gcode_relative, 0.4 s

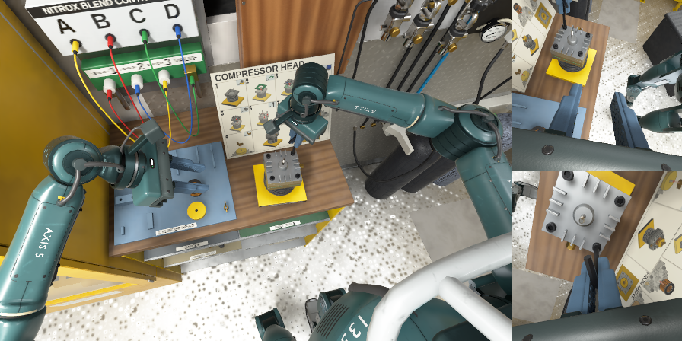R 517 -27 205, 1 -2 -100, 86 51 0, 5. L 418 220 328, -1 -71 -71, -100 2 -1, 34. Base. Camera 190 168 807, 41 -11 -91, -26 -97 0

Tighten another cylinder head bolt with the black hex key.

T1 G91 G1 X1.4 Y0.4 Z0.2 A0.3 B0.3 C-43.9 S0.0
